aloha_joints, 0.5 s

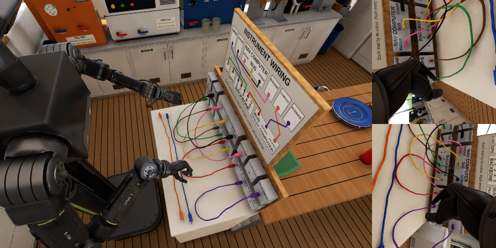R joints -10 23 -30 129 -21 -66 -13, 414 -163 924, 43 -52 -73, 76 65 -1, 12, tips 13 22 104, 13 57 105, 5 36 62, -8 34 55, -18 33 49. L joints 0 48 -31 120 -4 -56 3, 465 275 911, 41 53 -75, -78 62 1, 13, tips 12 -21 104, 12 -57 105, 5 -36 62, -8 -34 55, -18 -33 50. Torso joints 833. Base. Camera 353 -406 1661, 13 56 -82, 97 -24 -1
[-0.005, 0.845, -0.544, 2.091, -0.071, -0.970, 0.057, 0.16, 0.012, -0.021, 0.104, 0.012, -0.057, 0.105, 0.005, -0.036, 0.062, -0.008, -0.034, 0.055, -0.018, -0.033, 0.050, -0.180, 0.407, -0.527, 2.250, -0.362, -1.156, -0.235, 0.15, 0.013, 0.022, 0.104, 0.013, 0.057, 0.105, 0.005, 0.036, 0.062, -0.008, 0.034, 0.055, -0.018, 0.033, 0.049, 0.833, 0.000, 0.000, 0.000]

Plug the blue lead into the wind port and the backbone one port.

[-0.122, 0.557, -0.548, 2.071, -0.488, -1.304, 0.254, 0.16, 0.012, -0.022, 0.104, 0.012, -0.057, 0.105, 0.005, -0.037, 0.062, -0.008, -0.034, 0.055, -0.018, -0.033, 0.050, -0.288, 0.316, -0.356, 2.131, -0.599, -1.187, 0.014, 0.15, 0.013, 0.022, 0.104, 0.013, 0.057, 0.106, 0.005, 0.036, 0.063, -0.008, 0.034, 0.055, -0.018, 0.033, 0.049, 0.833, 0.000, 0.000, 0.000]
